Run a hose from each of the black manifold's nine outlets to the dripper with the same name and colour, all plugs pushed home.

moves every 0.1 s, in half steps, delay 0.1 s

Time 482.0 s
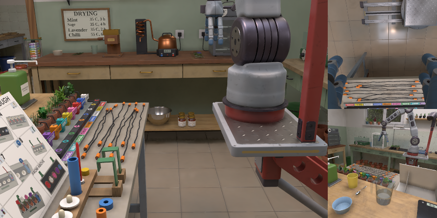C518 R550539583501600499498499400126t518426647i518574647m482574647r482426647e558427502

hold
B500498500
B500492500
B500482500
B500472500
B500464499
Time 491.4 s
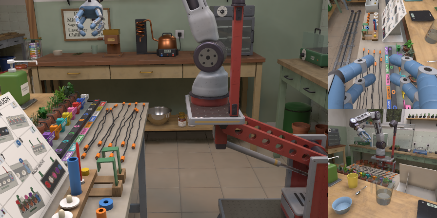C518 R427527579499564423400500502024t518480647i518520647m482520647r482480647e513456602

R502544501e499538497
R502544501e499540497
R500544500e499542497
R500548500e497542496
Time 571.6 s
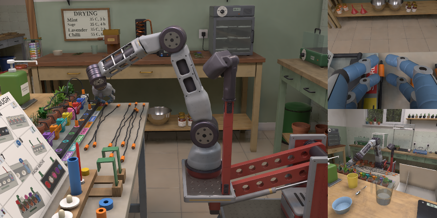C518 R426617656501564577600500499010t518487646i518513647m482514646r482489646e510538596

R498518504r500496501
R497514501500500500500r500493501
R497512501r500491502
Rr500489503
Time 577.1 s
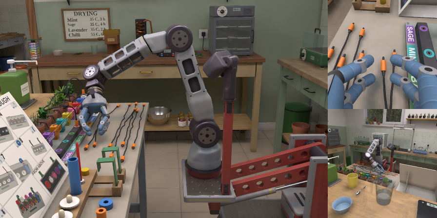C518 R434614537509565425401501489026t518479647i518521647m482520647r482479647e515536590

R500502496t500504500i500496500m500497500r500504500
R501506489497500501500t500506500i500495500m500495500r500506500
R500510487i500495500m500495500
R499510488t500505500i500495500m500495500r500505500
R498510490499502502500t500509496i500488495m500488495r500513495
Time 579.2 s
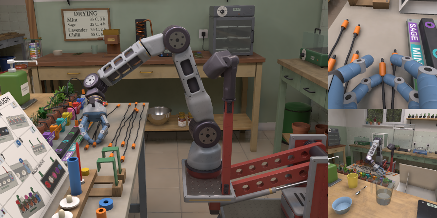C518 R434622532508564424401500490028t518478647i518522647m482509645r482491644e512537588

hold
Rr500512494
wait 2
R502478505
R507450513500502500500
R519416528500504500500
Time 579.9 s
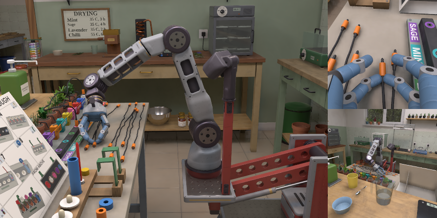C518 R434619533508564424401500490030t518477647i518523647m482509645r482491644e515536589

R530398541500506500500
R545388556500506500500
R559392563500506500500
R570398569500506500500
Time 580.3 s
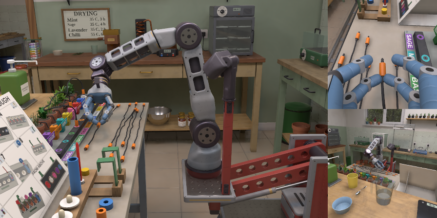C518 R440602540505564423400500493030t518477647i518523647m482509645r482491644e527533591

R577404568500506500500
R582408566501506498500
R590408561501506498500
R592408553500506500500
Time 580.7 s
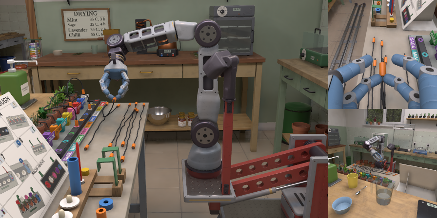C518 R454582554501564423400500498030t518477647i518523647m482509645r482491644e547532591

R596406542500506500500
R595404517500504500500
R591402487500504500500
R568418445498504499500
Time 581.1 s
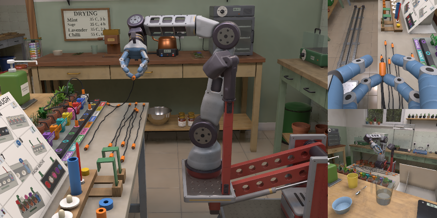C518 R473563562497564423400499503030t518477647i518523647m482509645r482491644e566534586

R541440415499504497500
R516470411499504497500
R500492428
R493502458497502501500
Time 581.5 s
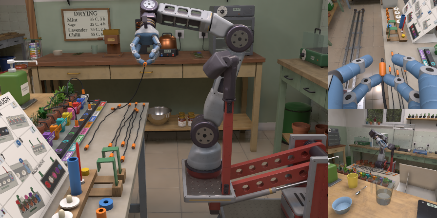C518 R483550548495565424400500506030t518477647i518523647m482509645r482491644e576537589

hold
hold
hold
hold
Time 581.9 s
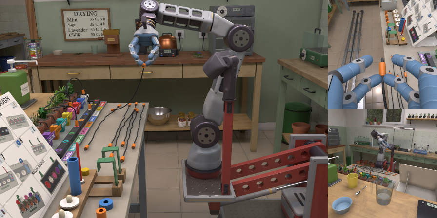C518 R482551543495564423400500507030t518477647i518523647m482509645r482491644e576537592

hold
hold
R501500480
R503498456
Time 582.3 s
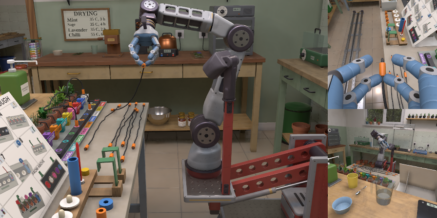C518 R482551543495564423400500507030t518477647i518523647m482509645r482491644e576537592

R499498429
R492498412502498501500
R478502400507492508500
R462506401516484517500
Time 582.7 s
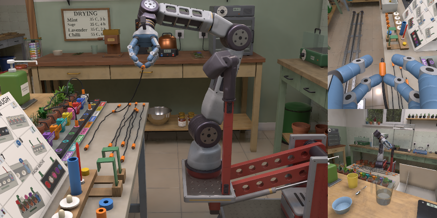C518 R482551531495564424400500506030t518477647i518523647m482509645r482491644e574537598

R439516414526472527500
R422524434533462536500
R409532458537456540500
R406538477539456541500
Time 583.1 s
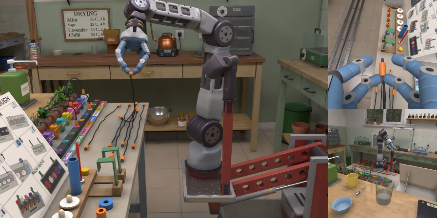C518 R471554514496576435402484487030t518477647i518523647m482509645r482491644e554533597

R404544492539458541500
R406546502539458541500
R407548509541458542500
R408550512541458542500
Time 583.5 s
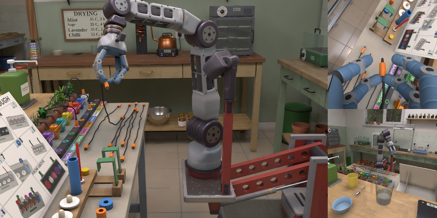C518 R452562512489589455419466452030t518477647i518523647m482509645r482491644e537532587

R408552515541458542500
R408556519539458541500
R409558522539458541500
R410560525541458542500
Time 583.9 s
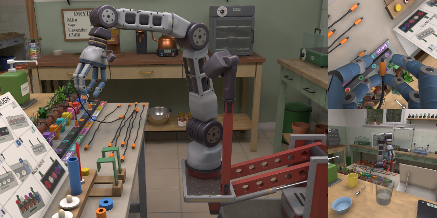C518 R433573515474593475449465422030t518477647i518523647m482509645r482491644e527534581

R411564523541458542500
R411566523541458542500
R414566522537460540500
R420566519533464536500
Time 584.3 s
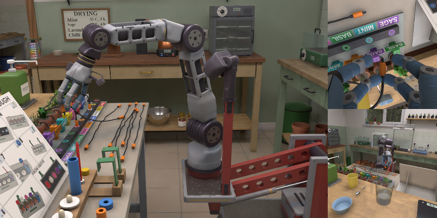C518 R414586520453588490484480403030t518477647i518523647m482509645r482491644e523535578

R439558513525472529500
R457542509520480522500
R478522504511488513500
R492510502
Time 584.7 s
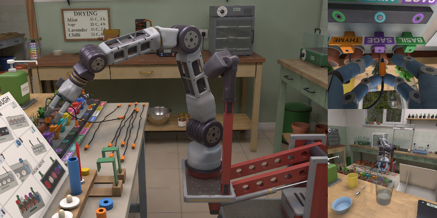C518 R400597523438578494507498400030t518477647i518523647m482509645r482491644e519536576

hold
hold
R500500500
hold
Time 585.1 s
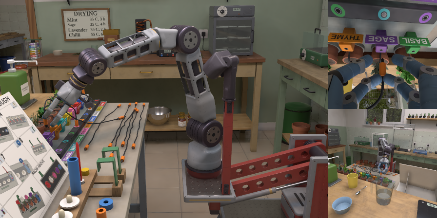C518 R399598523436577494509500400030t518477647i518523647m482509645r482491644e519536576

hold
R499516502501500503500
R498530504502500505500
R498532504
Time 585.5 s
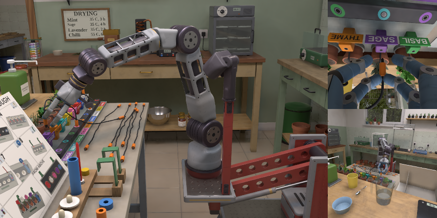C518 R399599523436576494509500400030t518477647i518523647m482509645r482491644e519536576

R499522502501500503500
R500516500
R500514500
R500508500
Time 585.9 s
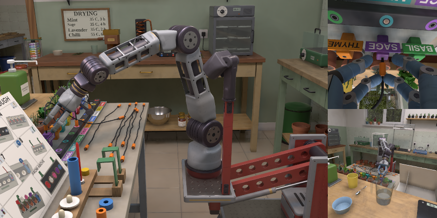C518 R399604524434575495509501400030t518477647i518523647m482509645r482491644e519536576

R500506500
hold
hold
R497510501
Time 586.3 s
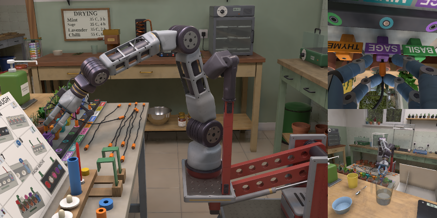C518 R399604524434575495509501400030t518477647i518523647m482509645r482491644e519536576

R497516501
R497522501
R498528499
R497530501
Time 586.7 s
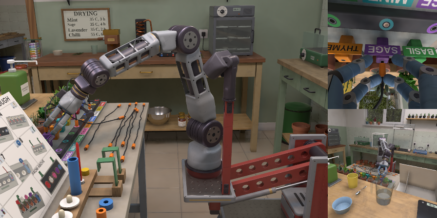C518 R399606524433574494509501400030t518477647i518523647m482508644r482491644e518536576

R497534501
R499532502
R497532501
hold
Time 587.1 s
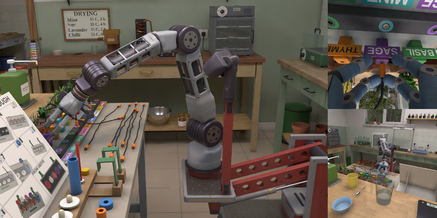C518 R399606524432573494510501400030t518477647i518523647m482508643r482490643e519536576

hold
hold
R496530498501518494500
R497532496501528494500
R496528498501510494500
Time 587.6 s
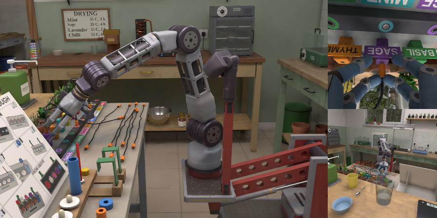C518 R399607523432573499503501400030t518477647i518523647m482508643r482490643e517537574

R497526505501486494500
R498528504501496494500
R498528499501516494500
R497528501503506495500
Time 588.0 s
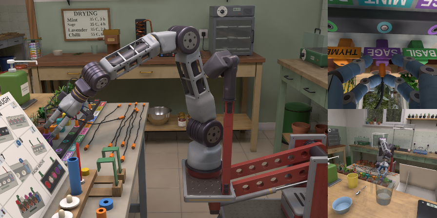C518 R399607524432573497505500400030t518477647i518523647m482509643r482491643e518537575

R499528506503484495500
R498528508503480495500
hold
R499528502501498494500
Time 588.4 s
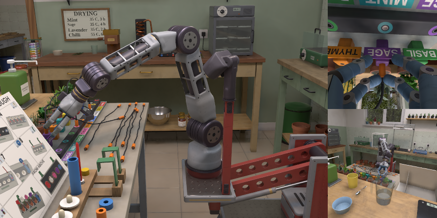C518 R399607524432573495508501400030t518477647i518523647m482509643r482491643e518536576

hold
hold
R499510502
R499496502
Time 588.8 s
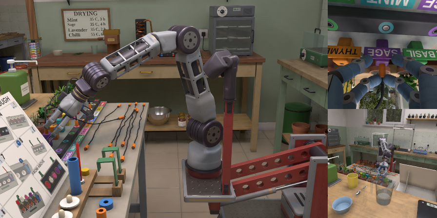C518 R399607524432573494509501400030t518477647i518523647m482509643r482490643e518536576

R499494502
hold
hold
Rt500502500i500497500m500510502r500488503
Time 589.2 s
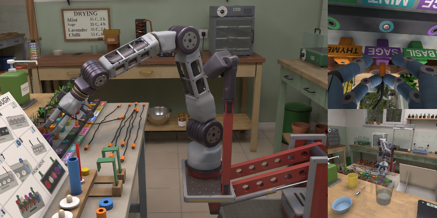C518 R399607524434575495509501400030t518477647i518523647m482509644r482491644e518536576

Rm500516503r500485503
Rm500518503r500482504
R500498500m500510501r500492501
R503496499m500501500r500499500
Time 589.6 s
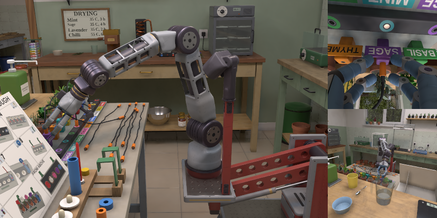C518 R399606524434575495509501400026t518479647i518521647m482521647r482479647e518536576

R514484503m500497499r500503499
R532468508
R555448520503498495500m500498500r500502500
R572438536505496487500
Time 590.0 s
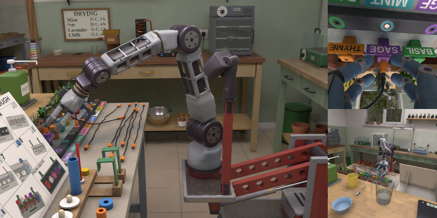C518 R403602525434575495509501400025t518479647i518520647m482522646r482478647e524535579

R582436559510494473500
R582444575514490460500
R577458589520486449500
R572472599522484441500
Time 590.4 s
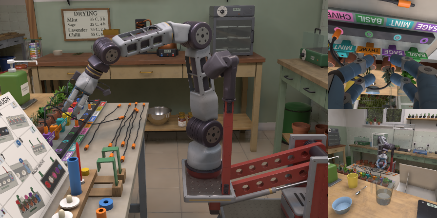C518 R419590537450587498515506401025t518479647i518520647m482521647r482479647e533533586

R563486608524482438500
R556498611524482438500
R550510610524482438500
R545520612524484438500
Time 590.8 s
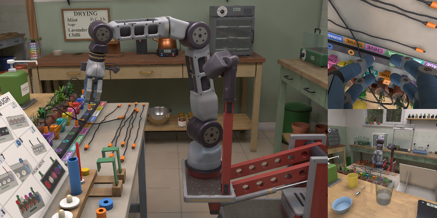C518 R433588559488599509531512406025t518479647i518520647m482521647r482479647e528533586

R538530611526484439500
R535540609526484439500
R530552606526482439500
R523562601524482438500
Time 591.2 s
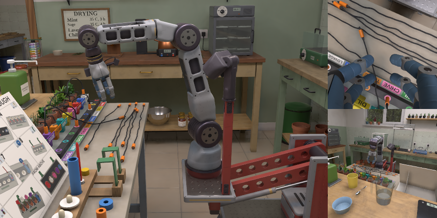C518 R442594581526593525547510412025t518479647i518520647m482521647r482479647e516536586

R518572589525484441500
R512580575522486446500
R508576549518488457500
R502562526513490471500
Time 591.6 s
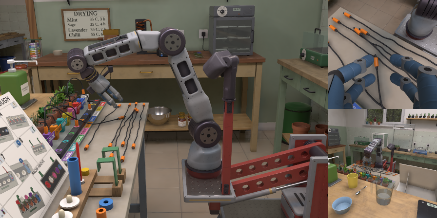C518 R446607598555572541558502419025t518479647i518520647m482521647r482479647e502541585

R500536509508494484500
hold
hold
hold
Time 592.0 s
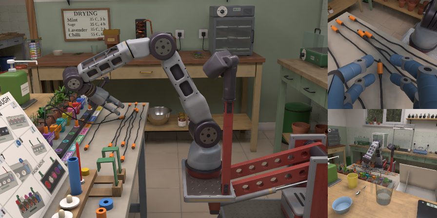C518 R447613600561564547561500421025t518479647i518520647m482521647r482479647e497543585

R501504503501498498500t500504500i500495500m500496500r500504500
R503510506505498496500t500505500i500494500m500495500r500505500
R504514509505496496500t500505500m500495500r500505500
R502512508505496496500t500504499i500493498m500493498r500507498
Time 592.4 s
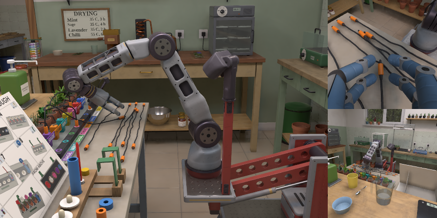C518 R447614601561563549562500422017t518483647i518516647m482518647r482483647e497543584

R502510508505496496500t500513495i500481492m500481492r500519492
R502512505t500501500i500501500m500499500r500501500
R502512505502498496500i500505502
R503512504
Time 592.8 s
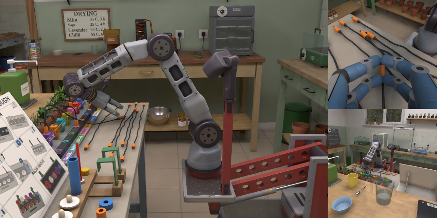C518 R448617602561560551564500423002t518490645i518507644m482508644r482492644e496544584

R503518504
R503522504i500501500
R503522504
R502516501
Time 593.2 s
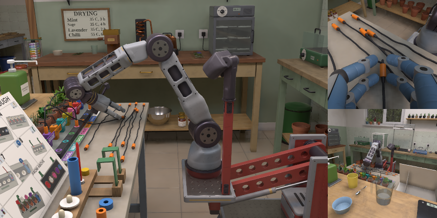C518 R448620603562559552564500423013t518486646i518514647m482514646r482486646e495544584

hold
R500506500
Rr500499500
hold
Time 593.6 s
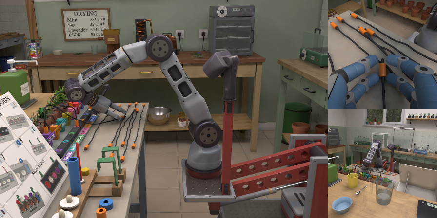C518 R448621603562559552564500423013t518486646i518514647m482514646r482486646e494544584

Rm500501501
Rt500491500i500509500m500481491r500519491
hold
Rt500493500
hold
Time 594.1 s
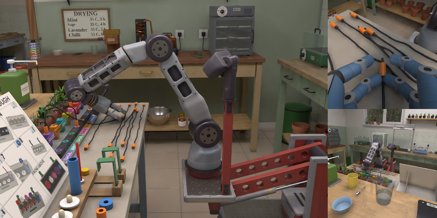C518 R448622603562559552564500423027t518478647i518521647m482509644r482491644e494544584

Rm500486493
hold
hold
Rm500487494
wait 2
R498480495
R497454485501500503500
R494428456500502513500r500514493
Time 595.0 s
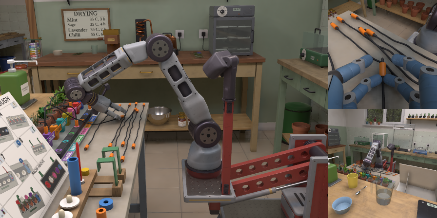C518 R448619603562559552564500423030t518477647i518523647m482509644r482491644e495544584

R490420429496504525500m499487494
R490422404491506543500m499487494
R488434390489508555500m499487494
R487446380486510560500m499487494
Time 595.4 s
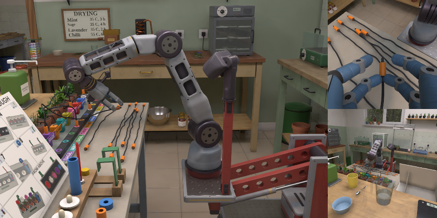C518 R446605587549573548561511421030t518477647i518523647m482509644r482491644e503541582

R483458378483510561500m499487494
R481468374479510561500
R479474373477512560500
R475482371474512558500
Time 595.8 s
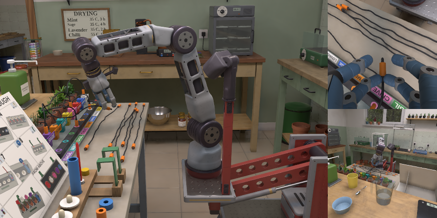C518 R441597559512593534545525415030t518477647i518523647m482509644r482491644e518536579

R471488371471512559500
R466496371469512558500
R462500371467512557500
R457508373466510556500
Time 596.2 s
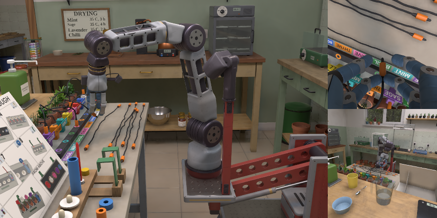C518 R435595536480596518530524408030t518477647i518523647m482509644r482491644e524535579

R453518375465510554500
R444530384464508551500
R438540399467508546500
R442546431471506537500
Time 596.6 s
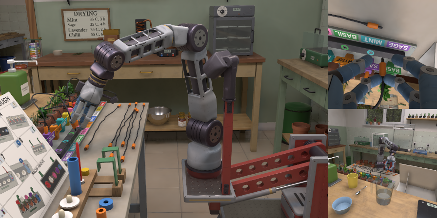C518 R422599509445583498516508402030t518477647i518523647m482509644r482491644e525535575

R453546461478504525500
R472530485488500514500
hold
hold
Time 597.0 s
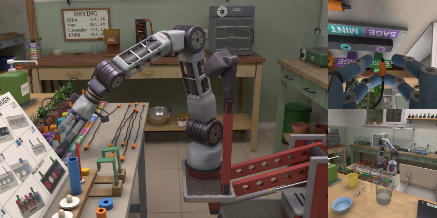C518 R415605504435576491514500401030t518477647i518523647m482509644r482491644e523536573

hold
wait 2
R499500502
R498500504
hold
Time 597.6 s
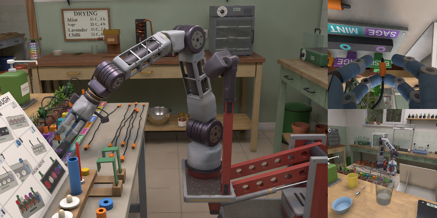C518 R415605504435576491514500401030t518477647i518523647m482509644r482491644e523536573

hold
hold
R499518502498500504500
R496536503499500506500
R496536503
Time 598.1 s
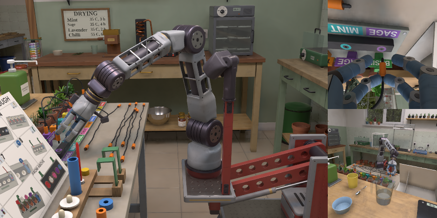C518 R415606505435575491514500401030t518477647i518523647m482509644r482491644e523536573

R500522500
R500514500
R500514500
R500510500
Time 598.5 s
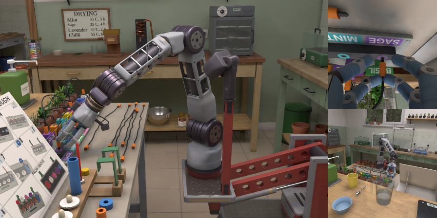C518 R415612505433574490514500401030t518477647i518523647m482509644r482491644e522536572

hold
hold
hold
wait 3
R497508501
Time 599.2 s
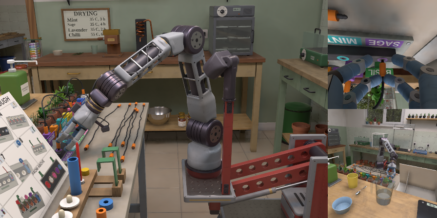C518 R415613505433574490514500401030t518477647i518523647m482509644r482491644e522536572

R496516500
R496522500
R498524499
R500530500
